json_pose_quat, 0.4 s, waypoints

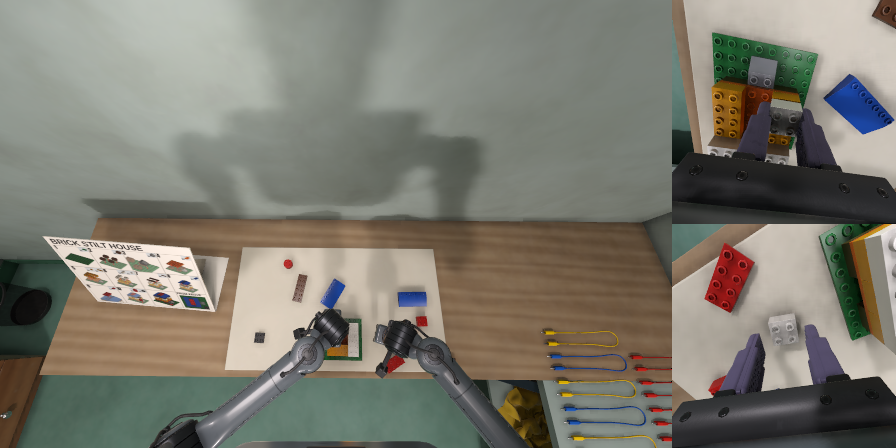R 197 -158 857, 0 0 -100, 29 96 0, 46. L 225 10 883, 0 0 -100, 100 -2 0, 31. Base. Head 0 68. Camera 217 0 1766, 37 0 -93, 0 -100 0
{"right": {"position": [0.197, -0.158, 0.857], "rotation": [0.001, -0.147, -0.989, 0.001], "gripper": 0.046}, "left": {"position": [0.225, 0.010, 0.883], "rotation": [0.002, 0.714, 0.700, 0.001], "gripper": 0.031}, "base": [0.000, 0.000, 0.000], "head": [-0.001, 1.187]}

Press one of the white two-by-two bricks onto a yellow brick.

{"left": {"position": [0.225, 0.010, 0.870], "rotation": [0.003, 0.714, 0.700, 0.001], "gripper": 0.000}, "head": [0.000, 1.187]}
